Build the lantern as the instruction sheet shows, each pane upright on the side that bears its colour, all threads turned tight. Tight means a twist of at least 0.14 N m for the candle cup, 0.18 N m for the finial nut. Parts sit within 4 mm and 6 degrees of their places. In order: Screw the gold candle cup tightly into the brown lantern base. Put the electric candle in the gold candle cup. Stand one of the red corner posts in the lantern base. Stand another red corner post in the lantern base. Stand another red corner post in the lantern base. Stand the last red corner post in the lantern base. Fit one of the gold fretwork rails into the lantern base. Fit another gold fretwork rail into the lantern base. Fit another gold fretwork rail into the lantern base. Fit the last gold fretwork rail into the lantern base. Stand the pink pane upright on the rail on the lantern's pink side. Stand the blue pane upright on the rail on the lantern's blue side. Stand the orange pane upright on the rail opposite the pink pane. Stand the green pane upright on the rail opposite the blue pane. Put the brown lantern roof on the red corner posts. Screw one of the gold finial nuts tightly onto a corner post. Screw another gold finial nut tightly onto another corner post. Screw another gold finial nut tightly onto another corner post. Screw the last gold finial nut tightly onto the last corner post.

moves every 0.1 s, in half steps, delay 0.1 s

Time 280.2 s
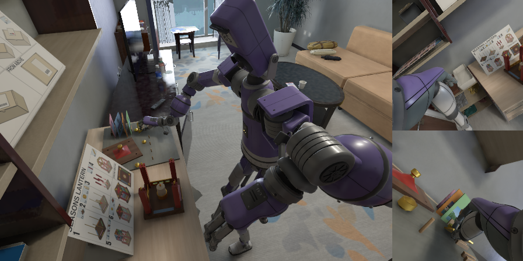C539 R403715521436574522424435496003t515535626i521551623m504554626r490540566e496641539 L517609303500600500597500522096t515512623i521394624m504394625r487393622e601601323

R492494498508500479500i499496499
R495498497507500481500i499496499
R493494496505500485500t500503500i500497499
R495498497504500484500
R496498498504500488500
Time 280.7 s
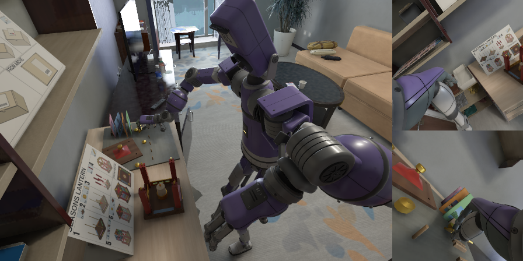C539 R401714521449582527414450492003t514533626i520549623m504554626r490540566e493636540 L517609303500600500597500522096t515512623i521394624m504394625r487393622e601601323

hold
R500500500501500498500
hold
hold
hold
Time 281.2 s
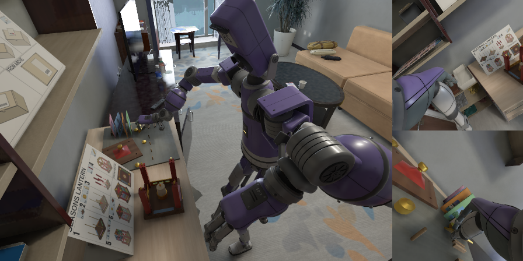C539 R401714521453584528412453491003t515534627i520549623m504554626r490540566e493635540 L517609303500600500597500522096t515512623i521394624m504394625r487393622e601601323

hold
Rt500499500i500503501m500503500
Rt500499500i499503500
Rt500501500m500503500
Rt500501500i500504501m500503500
Ri501506502m500503500
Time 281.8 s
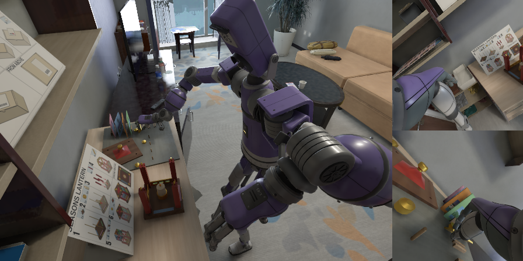C539 R401714521453584528412453491006t515534627i520552623m504558626r490540566e493635540 L517609303500600500597500522096t515512623i521394624m504394625r487393622e601601323

Ri501506502m500503500
Ri500505501m500503500
Ri500504501
hold
hold
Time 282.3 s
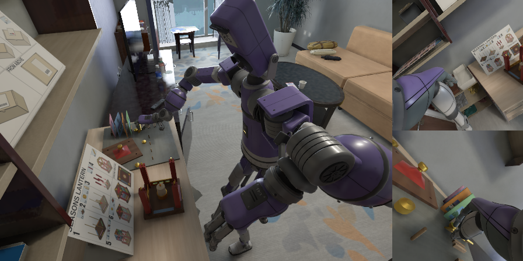C539 R401714521453584528412453491012t514534627i520560625m504562626r490540566e493635540 L517609303500600500597500522096t515512623i521394624m504394625r487393622e601601323

hold
R498502499
hold
R496504500
R496504500
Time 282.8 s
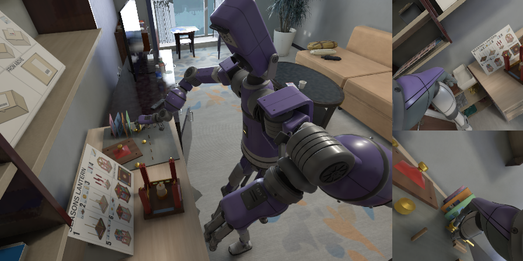C539 R400714521453584528412453491012t514534627i520560626m504562626r490540566e493635539 L517609303500600500597500522096t515512623i521394624m504394625r487393622e601601323

R495504497
R496504498
R496504500
hold
R498502499
